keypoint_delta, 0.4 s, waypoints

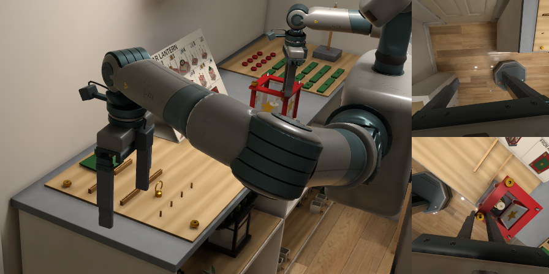R 344 872 2037, 0 100 0, -5 0 100, 32. L -96 676 1012, 0 100 0, 38 0 93, 128. Base. Camera 1068, 4 47 88, 100 -8 0

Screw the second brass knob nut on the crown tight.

R501500500529499511470499489 L500500499500500501500500501 B500500500
